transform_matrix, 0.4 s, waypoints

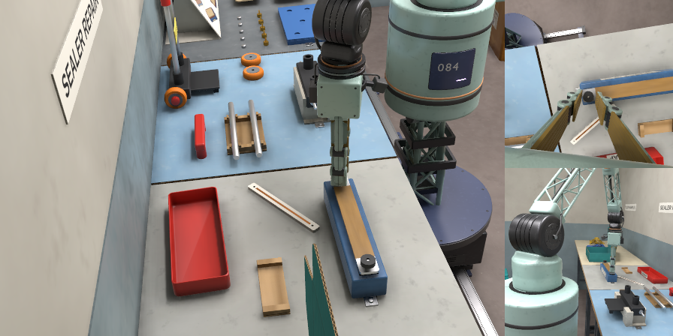R 612 -419 896, 0 0 -100, 96 -29 0, 36. Camera 1638 -638 1684, -80 3 -59, 9 99 -8
matrix: 0.287 0.958 -0.003 0.612 0.958 -0.287 0.000 -0.419 -0.001 -0.003 -1.000 0.896; gripper: 0.036

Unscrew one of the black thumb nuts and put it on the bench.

matrix: 0.736 0.677 -0.003 0.612 0.677 -0.736 0.001 -0.419 -0.001 -0.003 -1.000 0.895; gripper: 0.014
